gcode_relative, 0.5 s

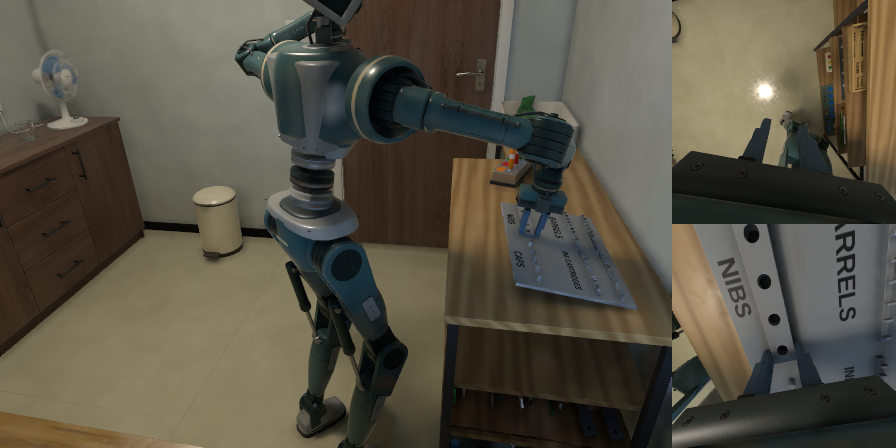R 427 -335 855, -12 12 -99, 69 -70 -17, 30. L 301 382 1177, 8 3 -100, 34 -94 0, 36. Base. Camera -598 -1038 1486, 46 76 -45, 84 -54 -5

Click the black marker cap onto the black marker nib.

T1 G91 G1 X5.6 Y-5.7 Z-18.8 A-4.1 B-4.2 C0.3 S0.0
